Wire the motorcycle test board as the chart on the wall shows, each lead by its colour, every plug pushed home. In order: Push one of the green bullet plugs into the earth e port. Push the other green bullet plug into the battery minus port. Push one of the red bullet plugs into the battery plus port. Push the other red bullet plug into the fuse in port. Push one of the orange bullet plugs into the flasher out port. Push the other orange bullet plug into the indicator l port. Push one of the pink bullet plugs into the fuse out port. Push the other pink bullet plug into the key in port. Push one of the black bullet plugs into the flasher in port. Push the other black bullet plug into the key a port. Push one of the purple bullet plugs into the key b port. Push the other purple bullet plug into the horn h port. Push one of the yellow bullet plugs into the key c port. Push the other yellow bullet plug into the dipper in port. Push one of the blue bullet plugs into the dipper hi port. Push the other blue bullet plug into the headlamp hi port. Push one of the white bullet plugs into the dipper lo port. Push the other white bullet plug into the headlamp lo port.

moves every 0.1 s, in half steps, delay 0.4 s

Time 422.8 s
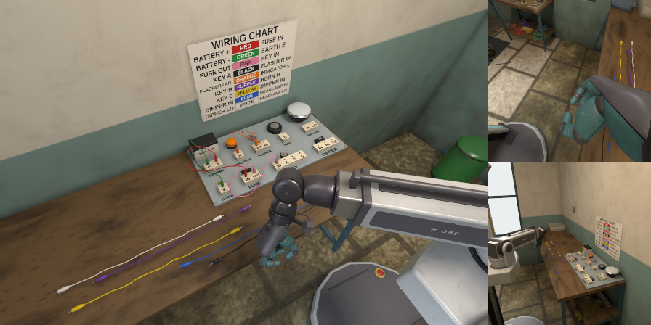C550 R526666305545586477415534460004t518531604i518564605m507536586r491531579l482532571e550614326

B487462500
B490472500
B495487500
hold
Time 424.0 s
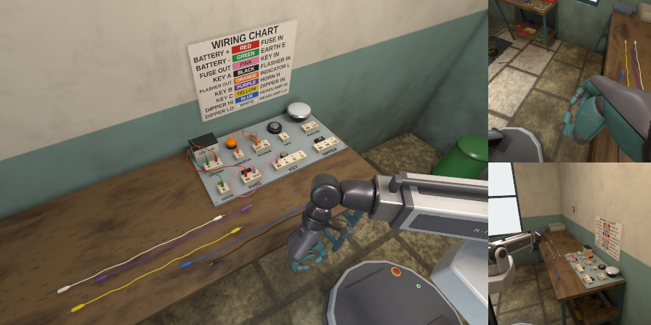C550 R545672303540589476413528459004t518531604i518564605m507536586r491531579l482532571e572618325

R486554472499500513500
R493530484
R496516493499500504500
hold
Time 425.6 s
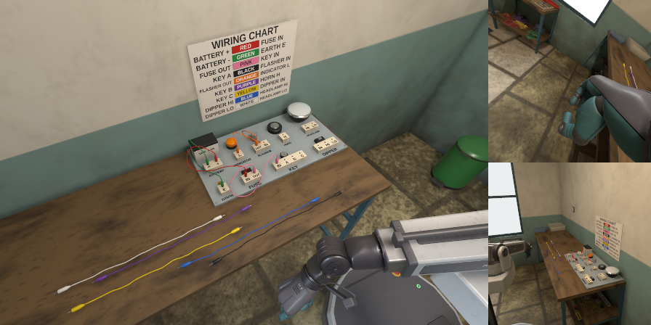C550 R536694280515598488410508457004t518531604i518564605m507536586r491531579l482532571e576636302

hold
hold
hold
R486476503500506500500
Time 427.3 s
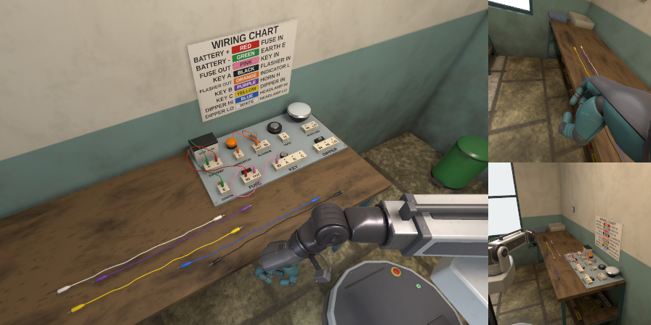C550 R519665293504594466402511519004t518531604i518564605m507536586r491531579l482532571e570615308

R415502568499552499500
R420502567499548499500
R434502555501540499500
R451502541503530500500
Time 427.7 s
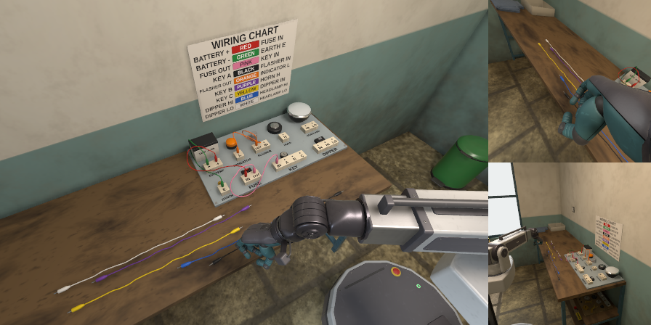C550 R504663306492594466417513555004t518531604i518564605m507536586r491531579l482532571e558613310

R473502524500518500500
R489502511500508500500
R497500506
hold
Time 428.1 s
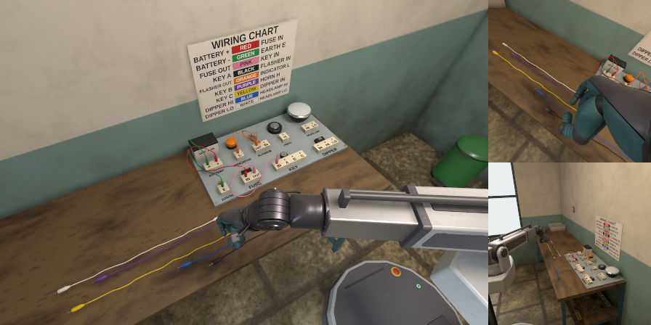C550 R486663320482593469441515579004t518531604i518564605m507536586r491531579l482532571e540613313

hold
R500502503
R500512503e499514499
R501524501e499526499
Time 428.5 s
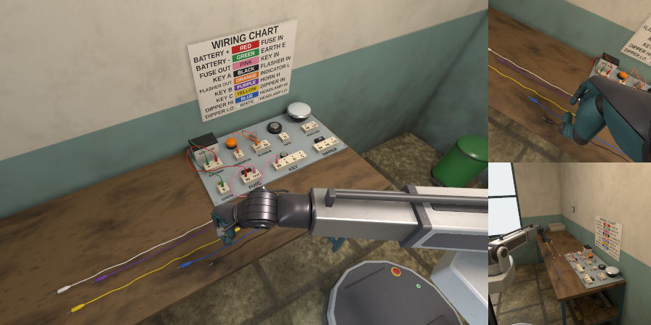C550 R483663323480594471448515584004t518531604i518564605m507536586r491531579l482532571e535613314

R501536501e499538499
R500544503e499546499
R501554504e500556500
R501554504e500554500
R501542501e499544499
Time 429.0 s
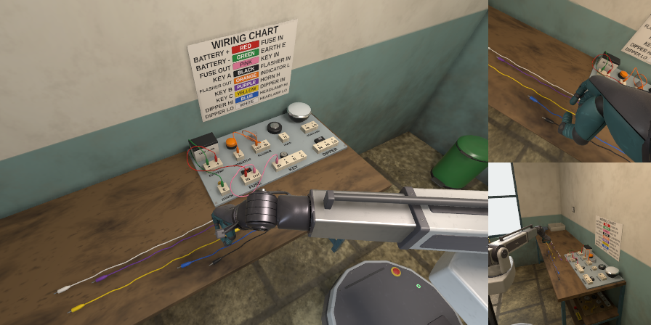C550 R482666323480594471448515584004t518531604i518564605m507536586r491531579l482532571e535616314

R501536501e499538499
R501534501e499538499
R500536503e499540499
R500542503e499544499
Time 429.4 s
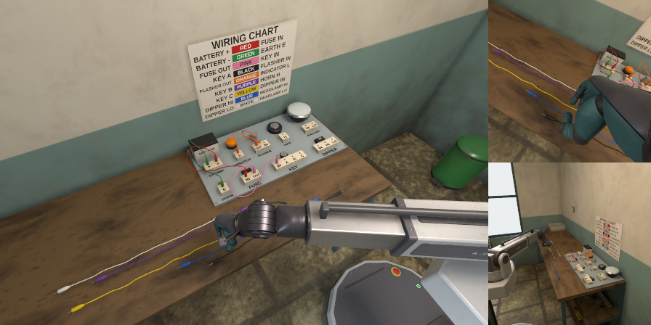C550 R483677323480594471448515584004t518531604i518564605m507536586r491531579l482532571e535627314

R500540503e499542499
R500538503e500540500
R503534503e500536500
R503534503e500538500
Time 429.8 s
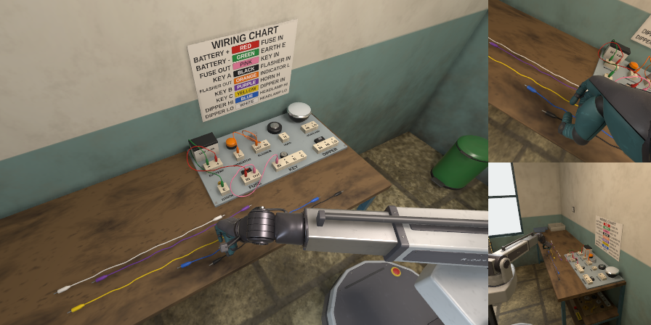C550 R483686323480594471448515584004t518531604i518564605m507536586r491531579l482532571e535635314

R500538503e499542499
R500536503e499540499
R501526501e499530499
R501512501
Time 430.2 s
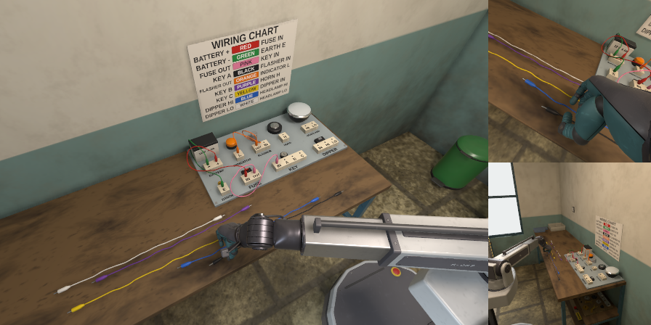C550 R482693323480594471448515584004t518531604i518564605m507536586r491531579l482532571e535644314

hold
hold
hold
hold
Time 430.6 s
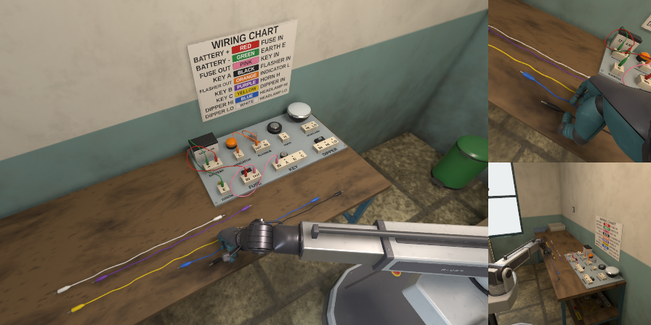C550 R483701323480594471448515584004t518531604i518564605m507536586r491531579l482532571e535651314

R483512492503500503500
R466524483507498504500
R466534483507498504500
R479538490504498504500
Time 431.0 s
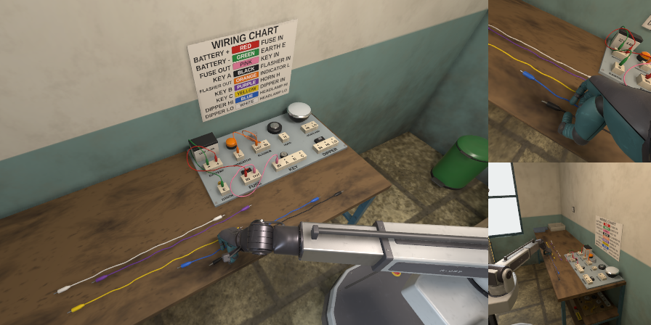C550 R483702323480594471448515584004t518531604i518564605m507536586r491531579l482532571e535652314

R492532497
R499520501501500501500
R501514501t500502500i500500501
Rt500505500i500497501
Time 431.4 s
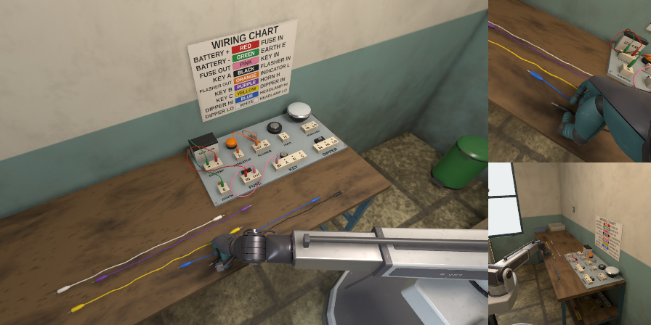C550 R477706320478594474447510584004t518531604i518564605m507536586r491531579l482532571e531656310

Ri500498502
Ri500498502
Rt499503501i500497502
Ri499502502
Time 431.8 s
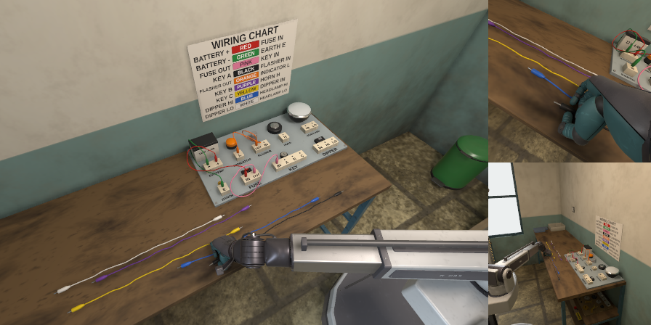C550 R476710320476594476446508584002t518532604i519562602m507536586r491531579l482532571e530660309

Rt499501500i499500501r500500498l500500499
Rt500503499i500498500m500499496r500499496l501499497
Rt500503499m500498496l502499496
R501510501t500504499i501496500m500498496r500499496l502499496
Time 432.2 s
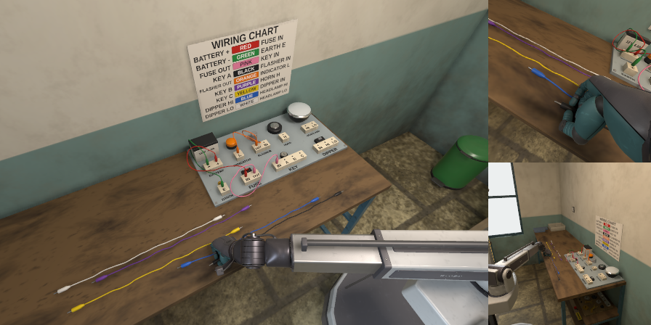C550 R476710319477594476446508584000t518535603i519558603m507536586r491531579l482532571e530660309

Rm500498496r500499496l502500496
Rm500498496r500499496l501499496
Rm500499496r500499496l501499496
Rt499504499i500496499m500499496r500499496l501499496
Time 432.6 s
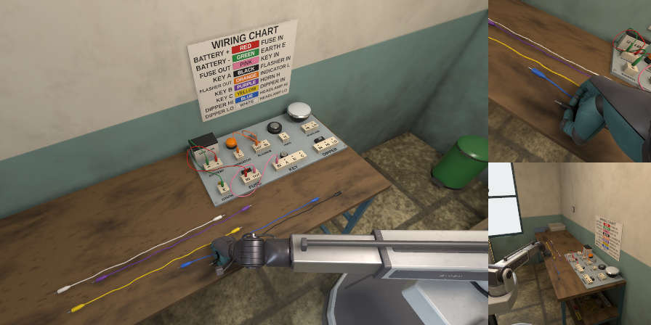C550 R476710319477594476446508584000t519536603i519558602m507535583r492531575l483531567e530660309

R501508501t500507497i501493497m500499496r500499496
R501506501t500508496i501492496m500499496r500499496
Rm500499496r500499496l500501499
R501504501m500500497r500499496l500501499
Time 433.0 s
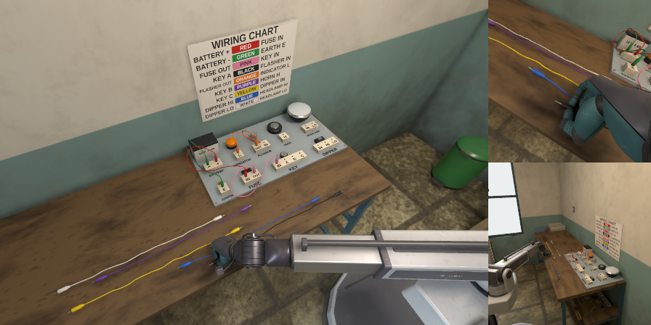C550 R476710319476594476446508584000t519537603i520558602m507533578r492529571l484530562e530660309

Rm500500497r500500496l500501499
R501502501
R500498503m500501498l500501499
R500490503
R504476504500498500500i502491496r500501497
R507460507501494499500t500505497i501494497m500500499
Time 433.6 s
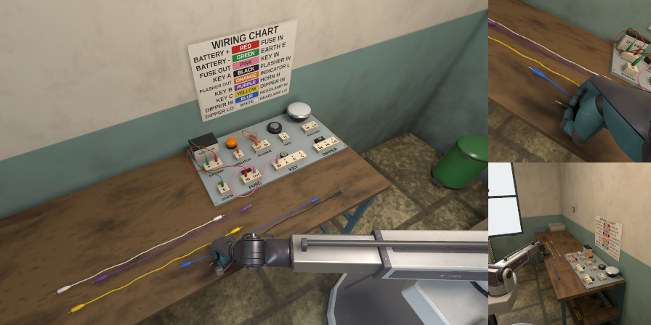C550 R476710319477594476446508584000t519537603i519558602m507532572r492528566l483530558e530660309

R517438517504484493500t499502498i500497498
R526420528508474489500
R535406538514464486500t500502498
R544400544518458484500t500503498i501494497
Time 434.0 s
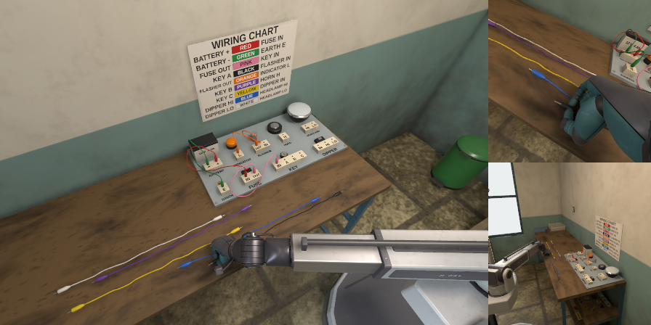C550 R476708319477594476446508584000t518537603i520557603m507533570r492529565l483531556e531658309

R552402552521454484500t500504497
R560410559521452484500t501505497i502493496
R568424568521452487500t501507496i502492496
R575442575524454490500i502491495
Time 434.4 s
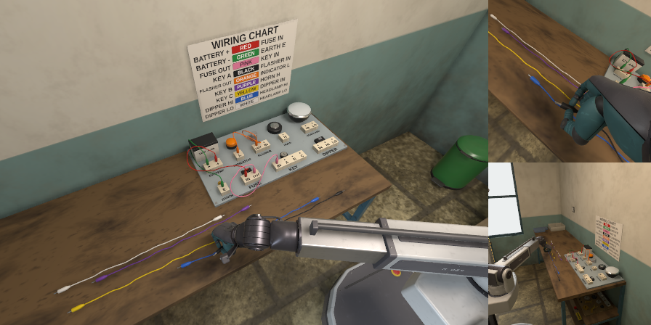C550 R480695323486596478435508576000t518537604i519558603m507533570r492529564l483531556e534643315

R582464579523458491500t501508495
R588480585521460493500t501510494i501490494
R589492586521462496500t501511494
R589498586521464496500
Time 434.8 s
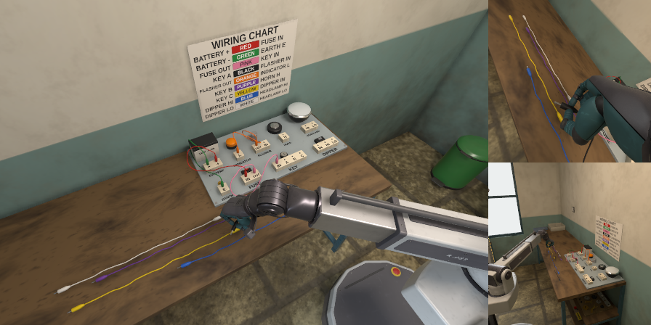C550 R495673337503600493412506547000t518537604i520557603m507532570r492529564l483531556e543626326

R581500592521464499500
R570500600523462500500t501509495i501492496
R545500610521460501500t501508495i501493496
R521500617521460501500t502510495
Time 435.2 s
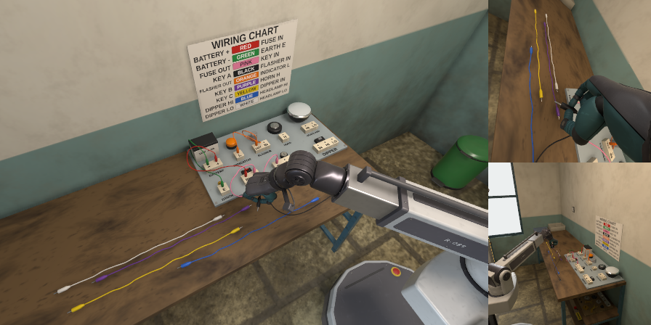C550 R511668352507599509403505523000t518537604i519557603m507532570r492529564l483531556e561622340

R500500622521464504500t502511494i502491495
R485500623521466507500t502511493
R479500623521464507500
R478500622520464508500i501491494
